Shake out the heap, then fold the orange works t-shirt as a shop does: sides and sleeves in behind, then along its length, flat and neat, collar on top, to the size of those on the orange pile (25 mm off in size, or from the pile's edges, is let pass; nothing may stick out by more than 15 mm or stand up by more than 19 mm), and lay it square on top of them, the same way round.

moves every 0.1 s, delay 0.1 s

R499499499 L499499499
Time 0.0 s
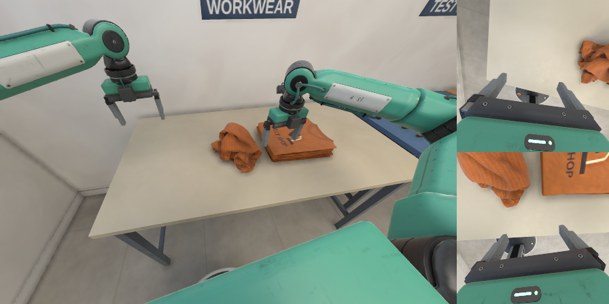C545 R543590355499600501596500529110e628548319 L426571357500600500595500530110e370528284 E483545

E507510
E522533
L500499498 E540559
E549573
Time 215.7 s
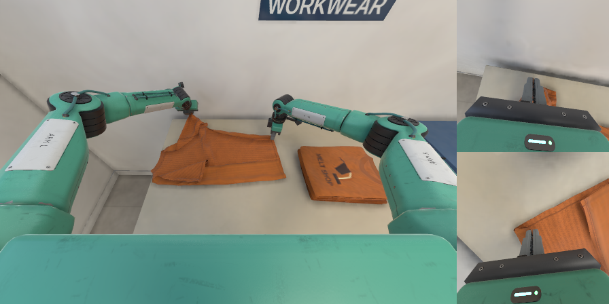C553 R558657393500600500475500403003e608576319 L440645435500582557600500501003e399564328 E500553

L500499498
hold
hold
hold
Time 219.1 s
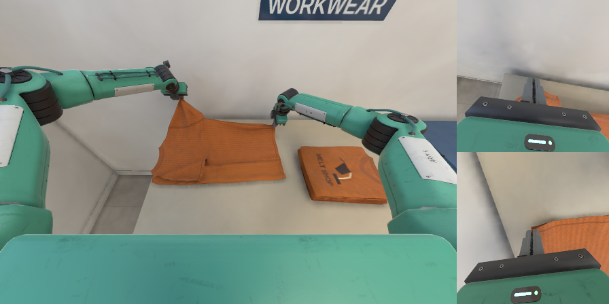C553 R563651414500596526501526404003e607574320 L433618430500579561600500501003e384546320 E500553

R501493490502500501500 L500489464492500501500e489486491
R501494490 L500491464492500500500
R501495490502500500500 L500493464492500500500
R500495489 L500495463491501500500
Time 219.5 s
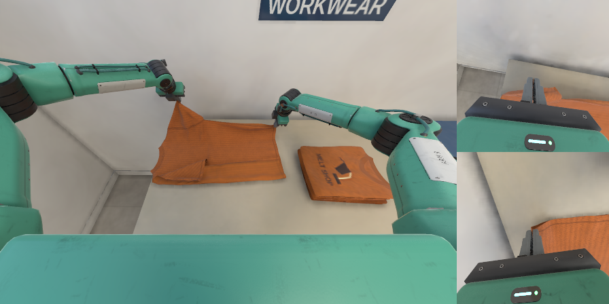C553 R564649410500596529500529404003e612572318 L433613416499585553600500501003e378540316 E500553

R500496488502500500500 L500497463491500500500e491493492
R500498487502500500500 L500499462492500500500e491494492
R501501486503500500500 L501503462493500500500e491497492
R501503486504500500500e509499494 L501507464494500500500e490501492
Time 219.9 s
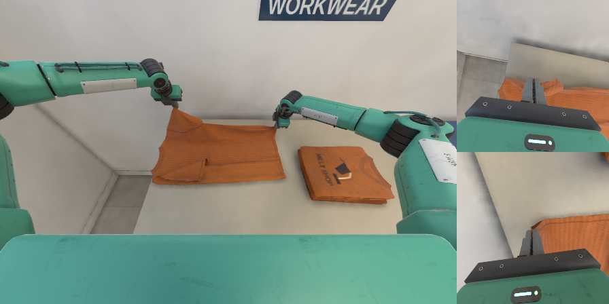C553 R564648406500595531501531405003e616571315 L433612401500590543600500501003e372537311 E500553

R500504485504500500500 L501511465494500500500e492503494
R500504485504500500500 L500514466494500500500e494502495
R500506485503500500500 L501516467494500500500e495503496
R500507485503500500500 L501517468495500500500
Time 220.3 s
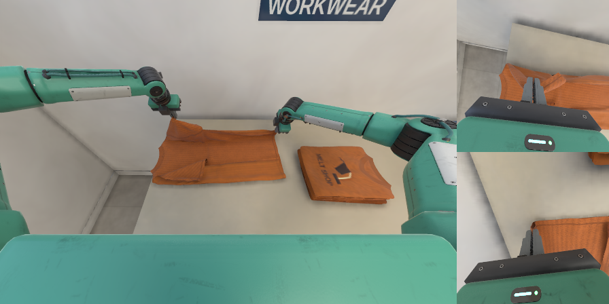C553 R564649400500593537501537407003e621571312 L433616387500594535600500501003e368537307 E500553

R500506486504500500500 L501517469495500500500
R501507486504500500500 L500519469495500500500
R500507487504500500500 L501519469495500500500
R500507488503500500500 L501520470
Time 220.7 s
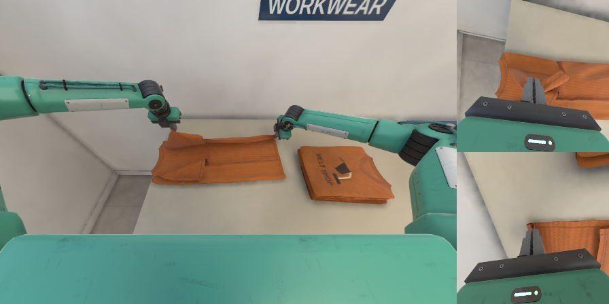C553 R564652395500591541501541409003e625572308 L434623374500596528600500501003e364539305 E500553

R500507488503500500500 L501520472
R500508489503500500500 L500521473e496508497
R500508489503500500500 L500522474e497508498
R500508491504500500500 L501524475e499510500
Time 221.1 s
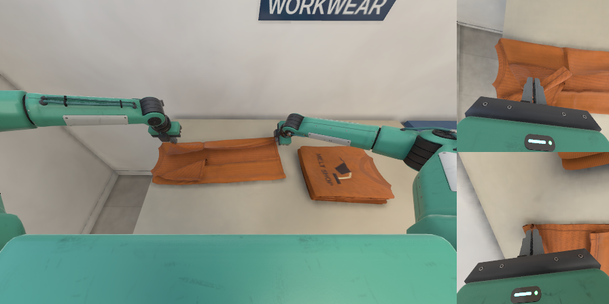C553 R564656390500589545501545411003e627575305 L434632363500597526600500501003e362543303 E500553

R500508491504500500500 L501525476
R500507494 L500520482
R500504496502500500500 L500514487
L500507493
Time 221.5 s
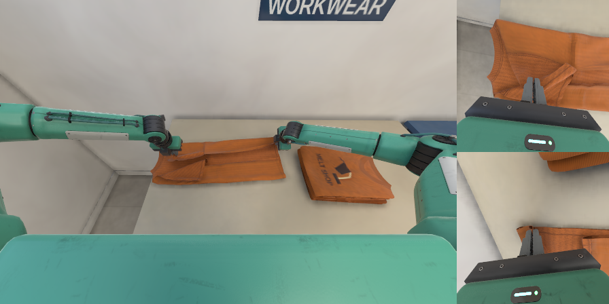C553 R564659387500587549501549413003e629577303 L435642354500597526600500501003e360548302 E500553

hold
hold
hold
hold
L500493505
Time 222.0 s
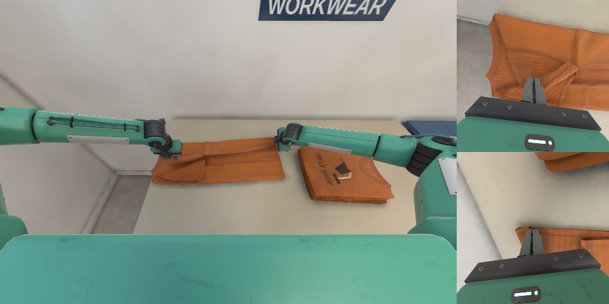C553 R564660387500587550501550413003e629577303 L435644352500597526600500501003e360549302 E500553

L499487511
R500497500499500500500 L499481517
R501496501 L499477521
R501495502499499500500 L499474525
